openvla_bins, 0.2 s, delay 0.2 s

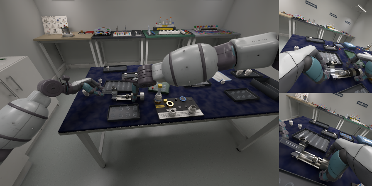R -36 14 707, -21 75 63, -2 -65 76, 38, tips 21 18 153, 21 98 155, 9 54 93. L -234 -6 675, 77 47 43, 4 64 -77, 4, tips 22 -40 153, 24 -73 155, 9 -56 78. Base. Head -1 40. Camera 504, 0 -76 -65

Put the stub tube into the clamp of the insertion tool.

128 128 128 128 128 128 73 128 131 128 128 125 128 128 128 128 128 128 128 128 128 128 0 128 128 128 128 128 128 128 128 128 128 128 128 128 128
